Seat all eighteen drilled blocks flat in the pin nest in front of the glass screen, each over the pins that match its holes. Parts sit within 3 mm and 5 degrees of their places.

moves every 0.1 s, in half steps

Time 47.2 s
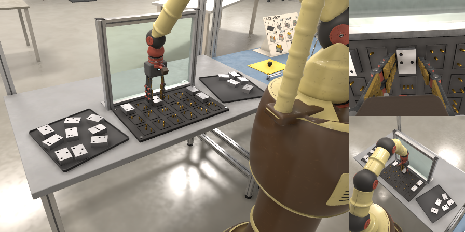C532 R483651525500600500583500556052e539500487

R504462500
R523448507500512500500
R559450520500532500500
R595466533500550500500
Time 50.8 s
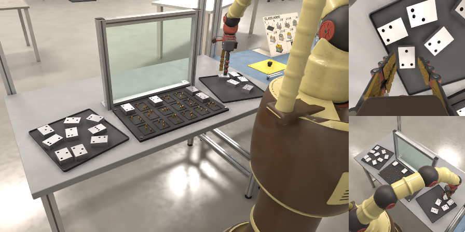C532 R576646605500600500502500400052e595505530

R504512495
R502520496
R502524499500500500479
R502520499
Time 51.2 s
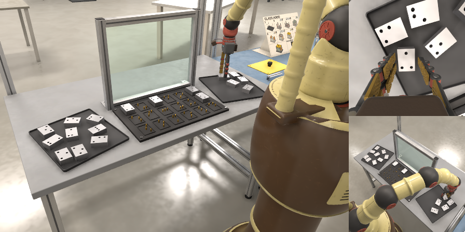C532 R577650605500600499503499400052e595508531

R502514499
R502506499503500501500
R501504497
hold
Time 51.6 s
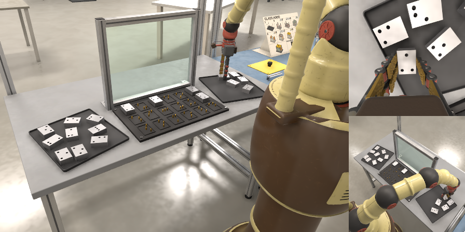C532 R577653605500600500503500400042e595509532

hold
hold
hold
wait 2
R501494497
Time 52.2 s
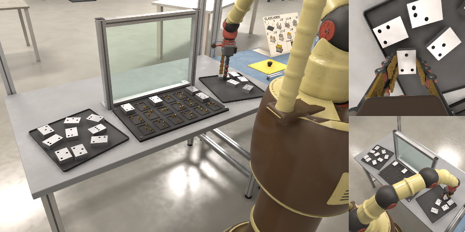C532 R577653605500600500503500400041e595510532

R501488497
R502474499
R502462499
R503458498
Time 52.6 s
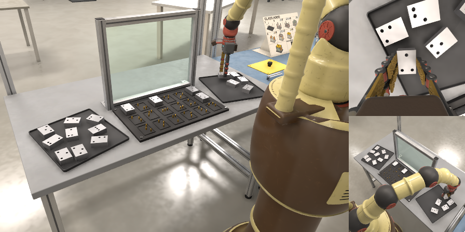C532 R577649605500600501503501400041e595507531

R502462496
R502474499
hold
hold
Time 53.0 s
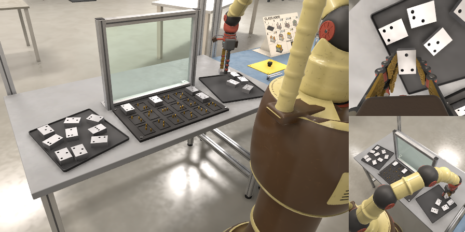C532 R577645605500600500503500400041e595503529

hold
hold
hold
R502494496
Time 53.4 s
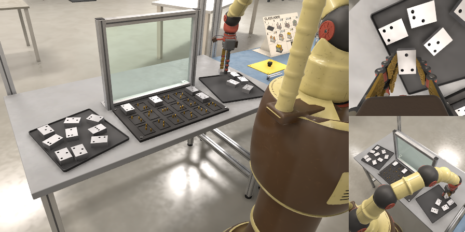C532 R577645605500600500503500400041e595503529

R502492496
hold
hold
hold
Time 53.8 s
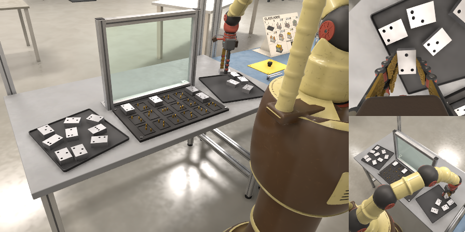C532 R577644605500600500503500400041e596503529

R493482485500484500500
R481470469500466500500
R463468443500448500500
R448480419500434500500
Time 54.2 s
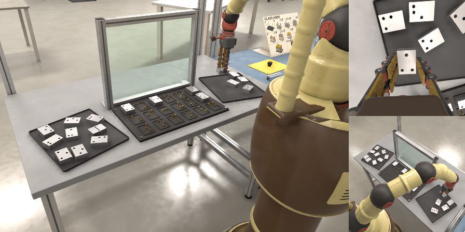C532 R572640597500600501529501404041e593497526

R436490401498424501500
R432494397498418501500
R429496393498414501500
R429498393498414501500
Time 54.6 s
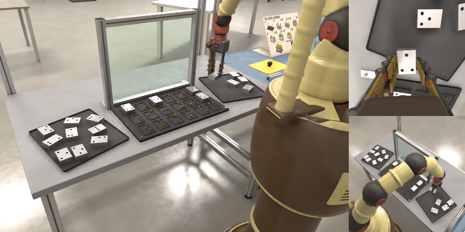C532 R559640579500600501572501431041e585489516

R431496395498414501500
R431496395497414502500
R431496395497414502500
R429496393498414501500
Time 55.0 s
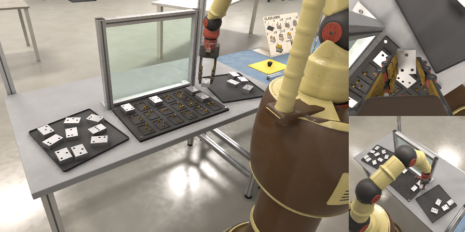C532 R545640557499600500599501485041e576484506

R429496393498414501500
R432496394497416499500
R438498407498426501500
R449502421497438502500
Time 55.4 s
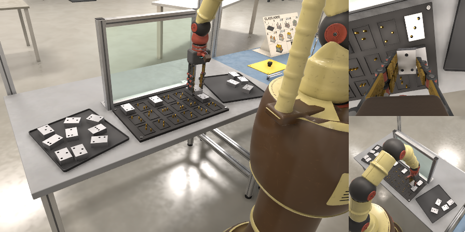C532 R529640534500600500588500547041e566480495

R465506444497464502500
R481510465498486501500
R492506484
hold
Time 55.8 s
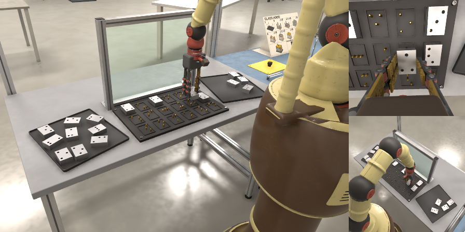C532 R525642528500600499583501556041e561481492

hold
hold
R502496499
hold
R501498502
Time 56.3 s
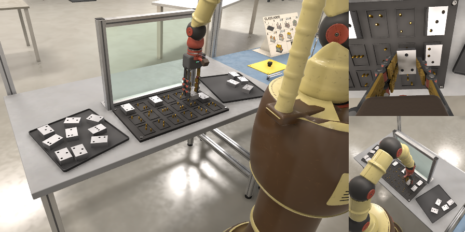C532 R525642528500600499583501556041e561481492

hold
hold
hold
hold
R501504497
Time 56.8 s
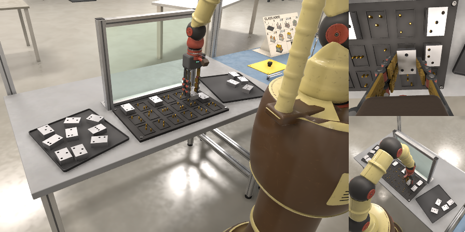C532 R525642528500600499583501556041e561482492

R501512497503500501500
R502518496
R503520498502500499500
R503520498
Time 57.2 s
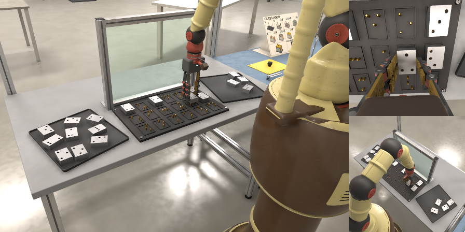C532 R525647528500600500583500556041e560484493

R502520499
R502516499
R503514498
R503506498
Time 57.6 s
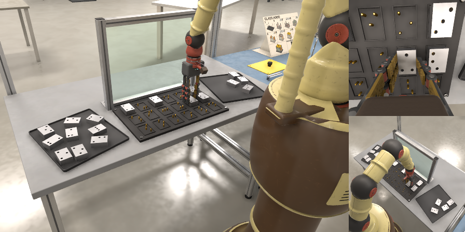C532 R525651528500600500583500556041e558488494

hold
hold
hold
R503498498500500500514
R503498498500500500511
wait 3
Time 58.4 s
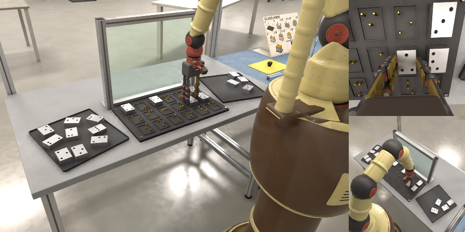C532 R525651528500600500583500556044e558488494

hold
hold
hold
R502492499
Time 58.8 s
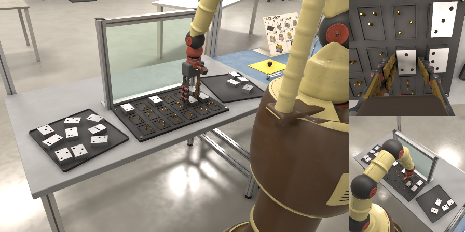C532 R525651528500600500583500556052e558488494

R503474501
R509454504500494500500
R539448518500472500500
R575458534500446500500
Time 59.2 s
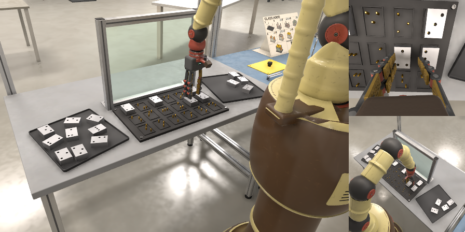C532 R529643531500600500575500566052e562483493

R603476549500428500500
R614490559500420500500
R617496560500416500500
R617498560500416500500
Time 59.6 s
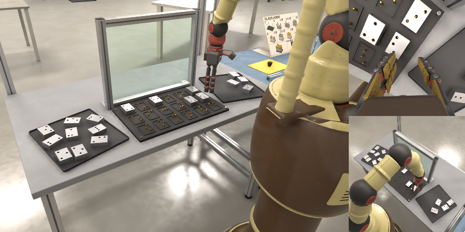C532 R552641543499600500528501596052e576479500

R616496558501416497500
R617498557501418497500
R617496560502416499500
R618498559502416499500
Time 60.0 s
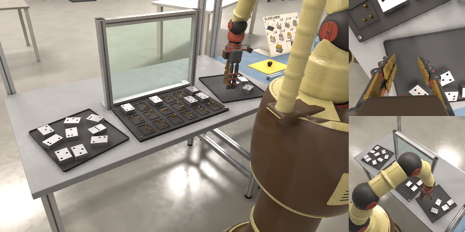C532 R575641555499600499470500595052e591480508

R617498560502416499500
R616500558502418499500
R604502554502426499500
R588508544502440499500
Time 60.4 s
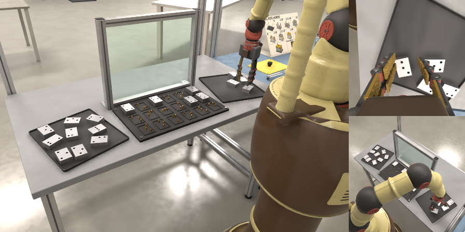C532 R597642566499600499424499566052e605482514

R560516529501464497500
R535520518501484497500
R513514506
hold
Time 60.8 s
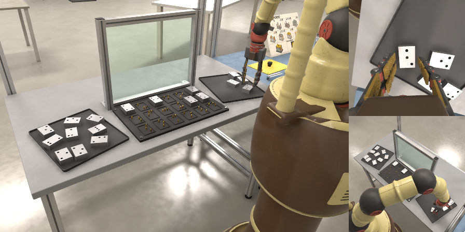C532 R604646570500600499417500556052e610486518

hold
hold
hold
hold
R499508498
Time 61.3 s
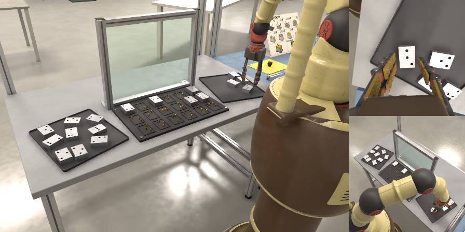C532 R604646570500600499417500556052e610486517

R496516498
R498524497
R499522498503500501479
R501520497
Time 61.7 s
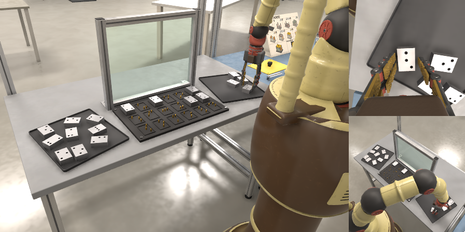C532 R603650570500600500417500556052e609489519

R501514497
R502508499500500500500
R502502499
R499500498
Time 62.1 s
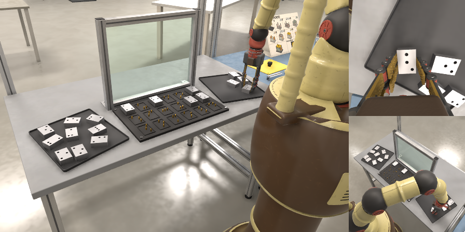C532 R603653570500600500417500556041e609491520

hold
hold
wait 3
R501494497
R501488497
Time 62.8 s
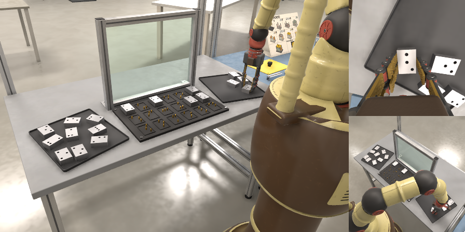C532 R603653570500600500417500556041e609491520

R501476497
R501464497
R502458499
R500462500
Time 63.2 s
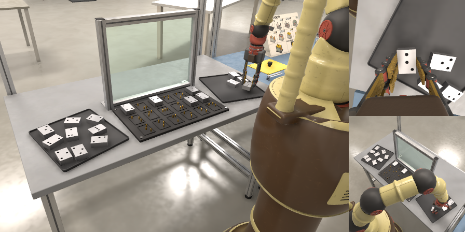C532 R603647570500600500417500556041e610487518

R499476498
hold
hold
hold
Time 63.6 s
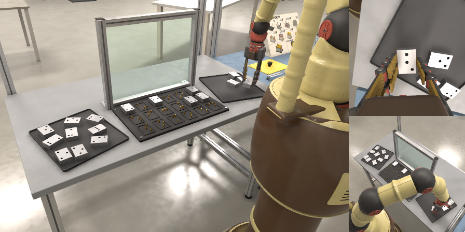C532 R603645570500600500417500556041e610485517

R490480487500514500500
R475468475500530500500
R452468457502548499500
R432482436500560500500
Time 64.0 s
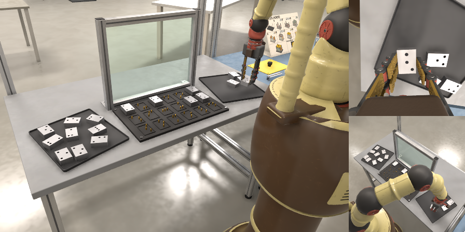C532 R600641567500600500426500567041e607481513

R416492425500570500500
R410494422498574501500
R407496418498578501500
R409498417498578501500
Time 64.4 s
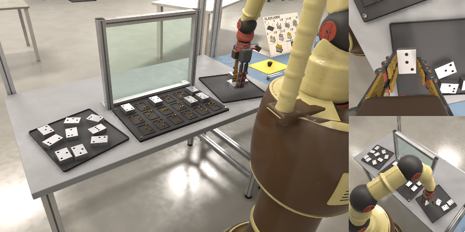C532 R581640550501600501474500597041e595477505

R409496417498578501500
R409496417498578501500
R409496417499578503500
R411498416499578503500
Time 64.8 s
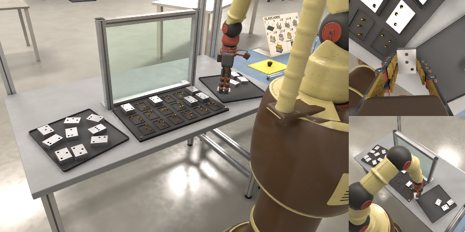C532 R562640533501600500529499596041e582475497

R412496418499580503500
R411496421497578502500
R420500427497570502500
R433502438498556504500
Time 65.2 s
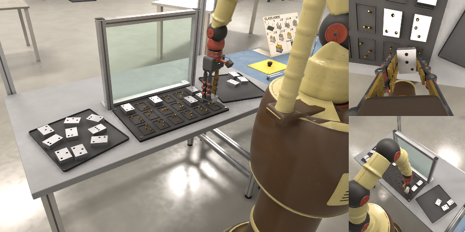C532 R544640517501600500574499568041e570474487

R454506456499534503500
R472508473
R489508486
hold
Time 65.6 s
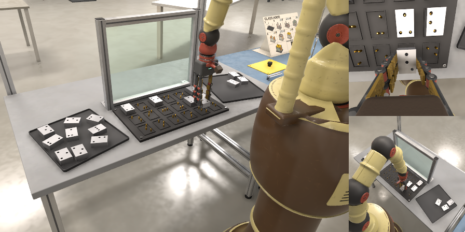C532 R536642511500600499583500556041e565476484

R502496499
hold
hold
hold
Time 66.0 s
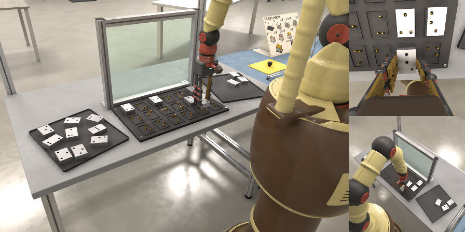C532 R536642511500600499583501556041e565476484

R503506498
R503514498501500502500
R503522498
R502520499
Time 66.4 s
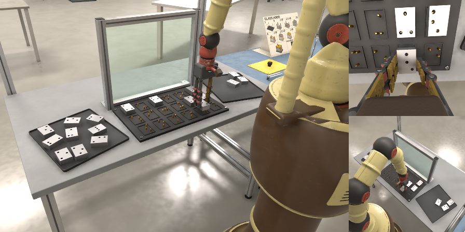C532 R536646511499600500583501556041e564478485

R503520498
R502518499
R502516499
R502514499
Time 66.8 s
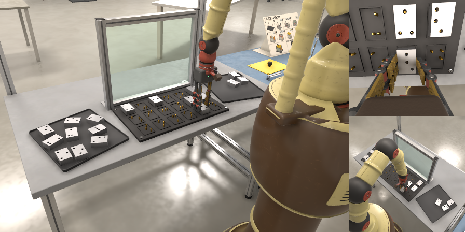C532 R536650511499600500583501556041e562482487

hold
hold
R503502498500500500514
R503502498500500500511
hold
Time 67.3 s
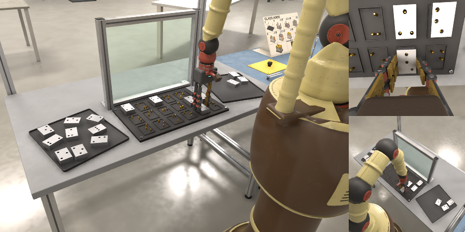C532 R536651511499600500583501556041e561483488

hold
hold
hold
R503492498
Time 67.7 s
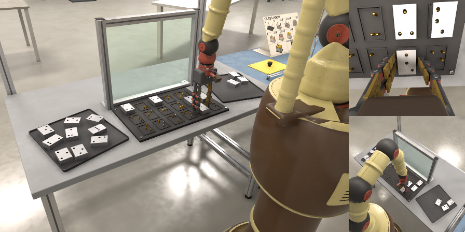C532 R536652511499600500583501556052e561483488

R503472498
R508452505
R525446534501498502500
R548456567500496500500
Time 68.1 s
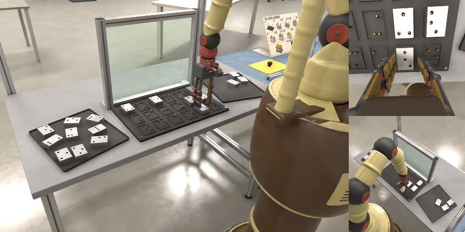C532 R538644513499600500583501556052e566477486

R565474594500494500500
R572490606500492500500
R575498606501492497500
R573496608501492497500
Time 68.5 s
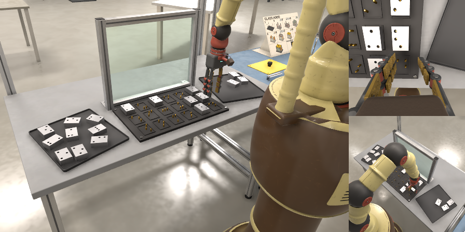C532 R552642533499600499580502560052e577477497

R575496606502494499500
R578498607502494499500
R578498607503492498500
R577498610503492498500
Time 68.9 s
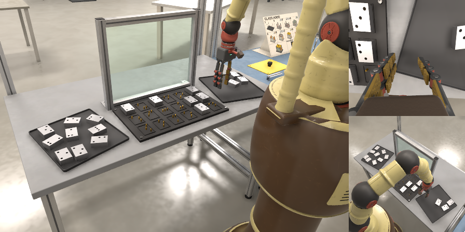C532 R566641556499600499577501564052e588481508

R576498608502492499500
R573498608502492499500
R568502595
R558508579502496496500
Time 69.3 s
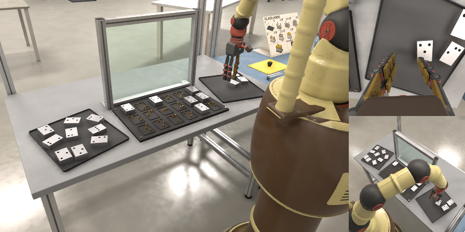C532 R581642577499600499573501568052e597488517

R540516553
R522518531502498499500
R509514511
hold
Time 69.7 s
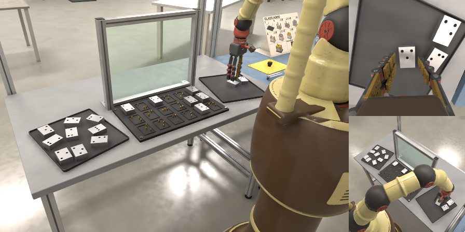C532 R586645585500600499572501569052e600493522

hold
R501496497
hold
R502506499
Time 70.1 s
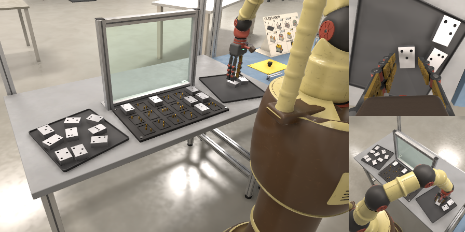C532 R587645585500600500572500569052e600493522

R502516499500498500500
R501524497
R500524500502498499479
R500520500
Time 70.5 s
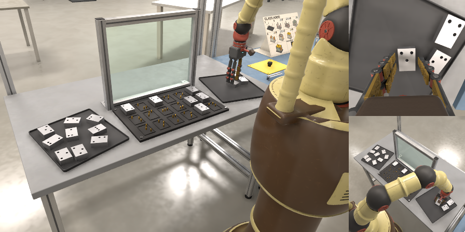C532 R586650585500600500572500570052e600497524

R501514497
R502508496
R502504496
R502500499
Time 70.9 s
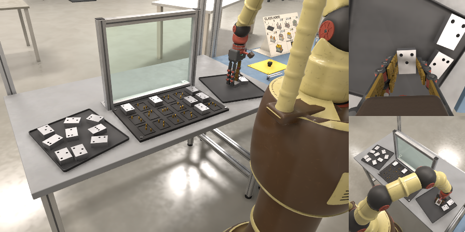C532 R586653585501600500571499570042e599498524

hold
hold
hold
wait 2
R502494499
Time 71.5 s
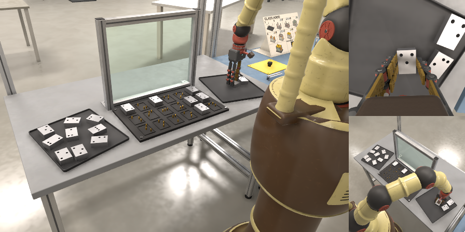C532 R586653585501600500571500570041e599499525

R502488499
R501476497
R501464497
R501458497
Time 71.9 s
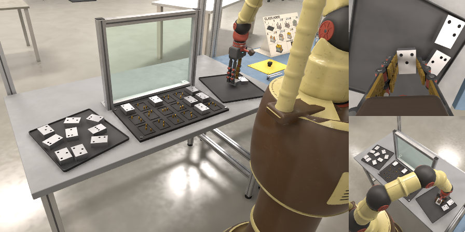C532 R586648585500600500571499570041e600496523

R502460499
R502474499
hold
hold
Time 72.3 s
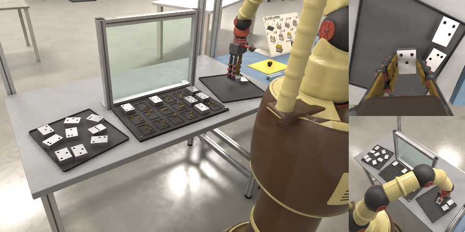C532 R586645585501600500571500570041e600492522

hold
R489480490501502502500
R471468480
R446468465500504500500
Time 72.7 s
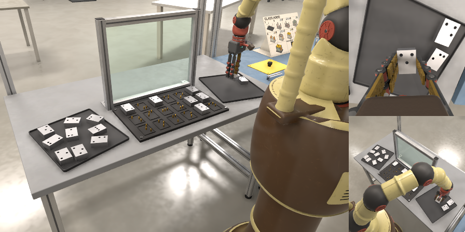C532 R584642584500600501572500569041e599490520

R423480451497506499500
R407490440498506501500
R399494435500506500500
R399496431500506500500
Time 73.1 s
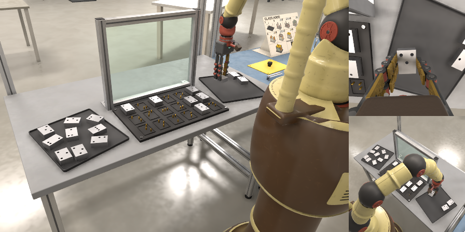C532 R563640571501600500575499566041e588486514

R399496431498506501500
R400496433499506503500
R400496433499506503500
R398496434499506503500
